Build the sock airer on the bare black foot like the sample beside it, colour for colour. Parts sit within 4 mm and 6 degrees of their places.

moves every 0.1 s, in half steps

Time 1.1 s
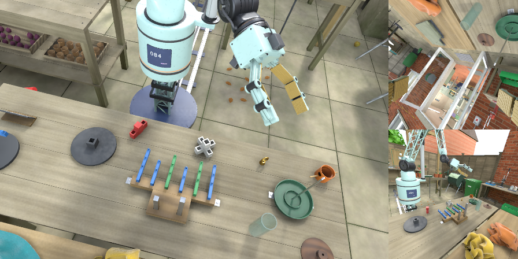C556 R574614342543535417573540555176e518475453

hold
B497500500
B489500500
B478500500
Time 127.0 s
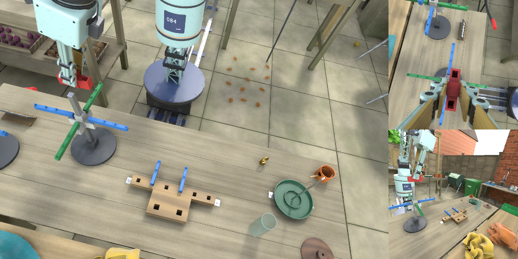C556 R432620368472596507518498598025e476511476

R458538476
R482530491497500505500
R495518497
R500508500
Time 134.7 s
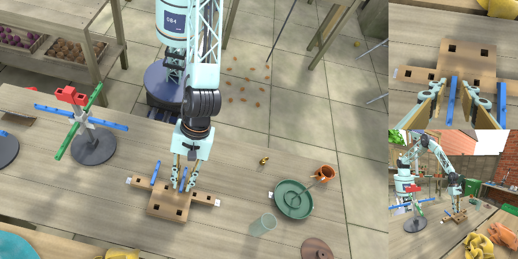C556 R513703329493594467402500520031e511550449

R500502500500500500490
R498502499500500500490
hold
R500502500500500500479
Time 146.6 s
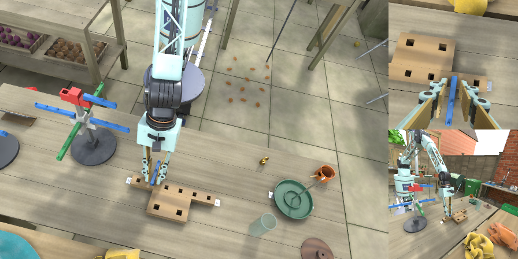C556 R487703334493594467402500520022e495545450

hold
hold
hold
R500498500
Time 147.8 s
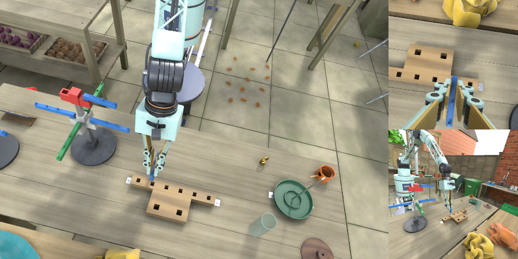C556 R487686334493594467402500520011e495536456

hold
hold
R500480500
R500460500500498500500
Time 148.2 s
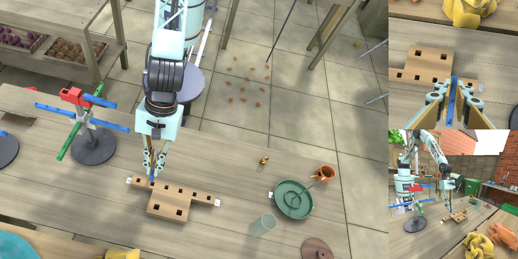C556 R487686334493594466402500520011e495535456

R499428502503490499500
R496410503503480499500
R494396504505470498500
R494396504505464498500
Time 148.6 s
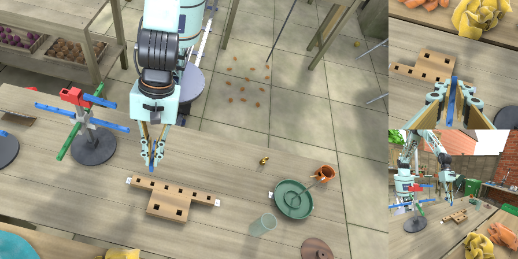C556 R487666334498594467400499504011e493526462

R491398504505462498500
R488398505503460499500
R483398507503460499500
R479398510505460498500
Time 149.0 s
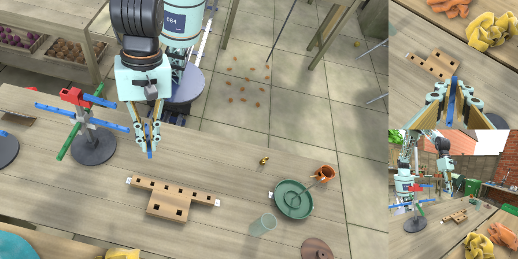C556 R484644336507595470403499476011e488518469

R474400511504462500500
R469404513504462500500
R461408519504460500500
R452414523504460500500
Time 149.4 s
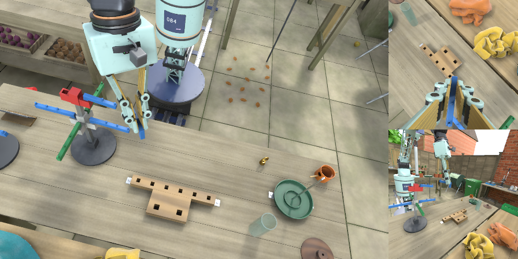C556 R478627339513596475412499453011e482514473

R443422527504460500500
R434430534504460502500
R423446537505462503500
R414462542505462503500
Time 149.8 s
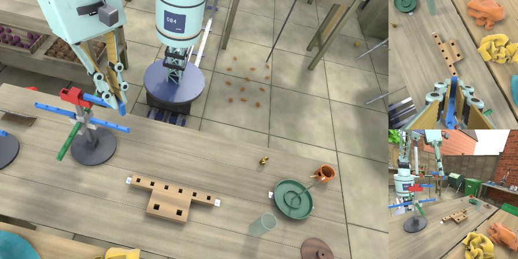C556 R465612345518597481428499430011e474512476

R409480543505460503500
R405494546504460502500
R405504546503462504500
R407508547503462504500
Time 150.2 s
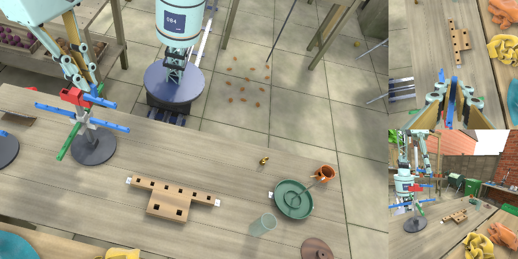C556 R443610356521597488454499411011e463513477

R408512545504462504500
R406518544504464504500
R409532543504470504500
R417542539503478504500
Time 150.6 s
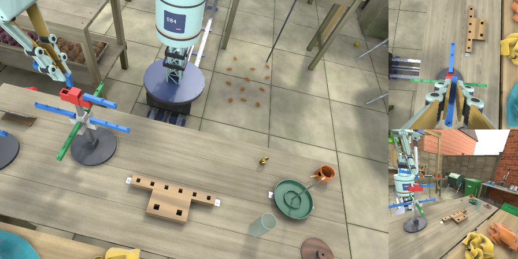C556 R424614365521598495477500403011e452517478

R443548527501488503500
R470546514
R489534504
R496518500
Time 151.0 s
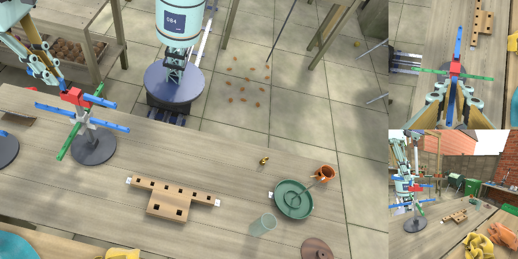C556 R418623367521598496480500402011e447519478

R500506500
hold
hold
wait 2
R500502500499500502500
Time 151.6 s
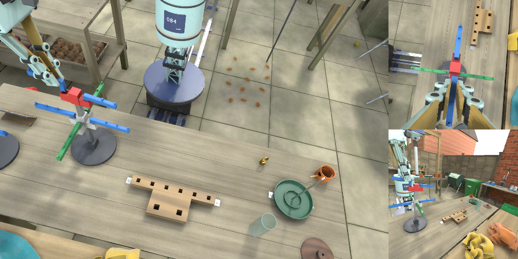C556 R418623367520598496480500402011e447519478

R502500501
R503500499497500501500
R503500499497500501500
R500504500
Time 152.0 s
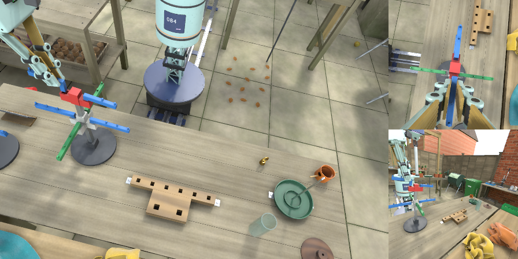C556 R419623367519598494480498402011e448518478

R499508502
R497510501
R500512500
R500510500
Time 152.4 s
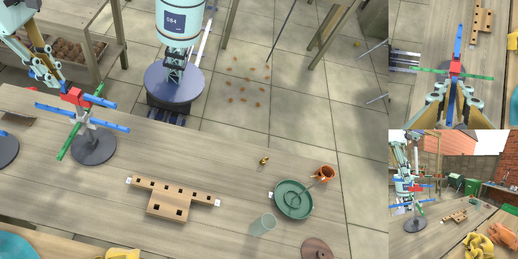C556 R418625367519598494480498402011e448518478

R500510500
R497510501
R497512501
R498512499
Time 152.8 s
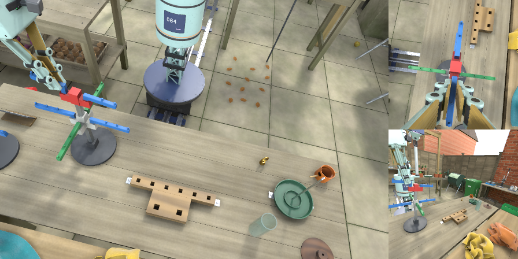C556 R418627368519598494480498402011e448519478

R500510500
R500510500
R499510502
R498510499
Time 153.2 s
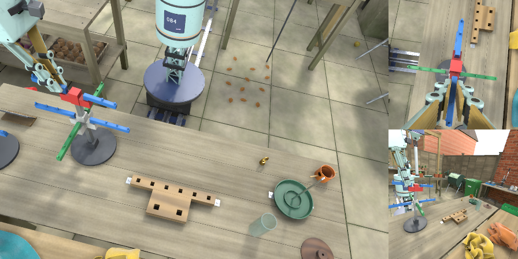C556 R418630368519598494480498402011e447519478

R498510499
hold
hold
hold
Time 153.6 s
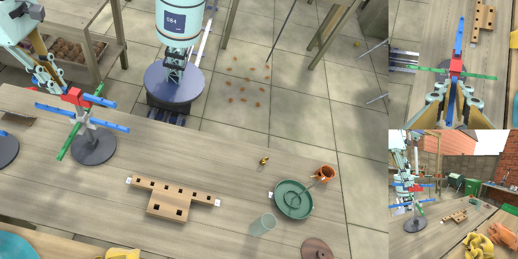C556 R418631367519598494480498402011e447520477

hold
R500500500500500500520
hold
hold
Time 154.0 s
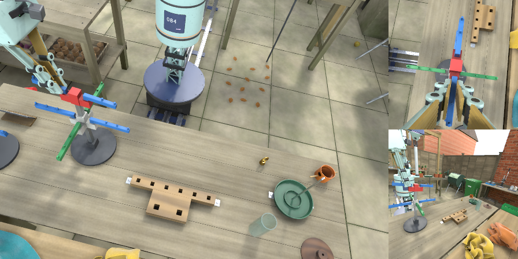C556 R418631367519598494480498402014e447520477

hold
hold
hold
hold
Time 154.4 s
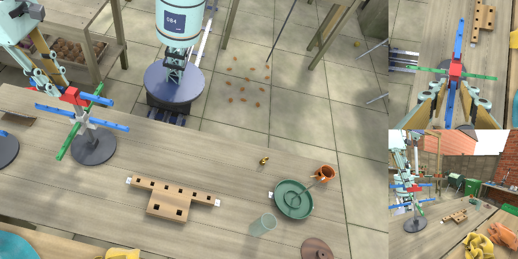C556 R418631367519598494480498402031e447520477

R497486501
R494466504
R489434508
R485410512
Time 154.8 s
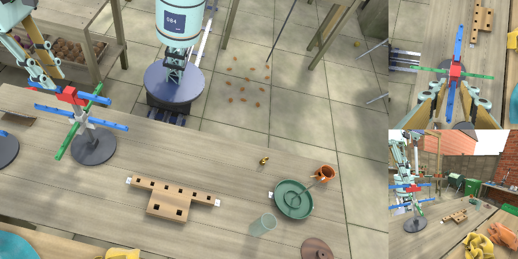C556 R416622368519598494480498402031e447518479

R494402530
R505406552500500500517
R520422575
R526440585502500501533
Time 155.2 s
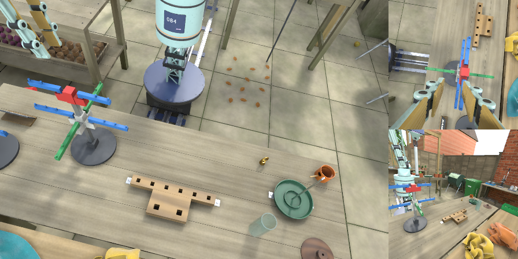C556 R418604380519598493480497402048e450505490

R525462573
R520474553
R510488530
hold
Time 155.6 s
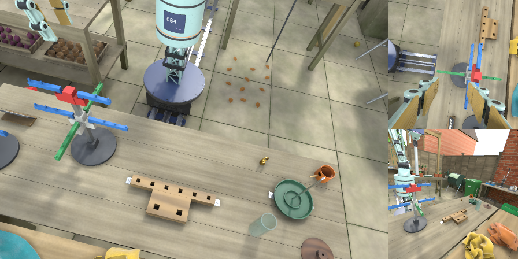C556 R421599390518598493480496402064e455494501

hold
R501502498
hold
hold
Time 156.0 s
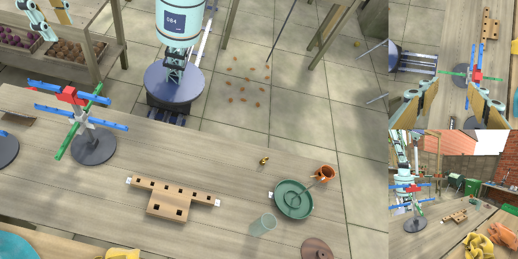C556 R422599390519598494480498402064e455495500

hold
R500498500
hold
hold
hold
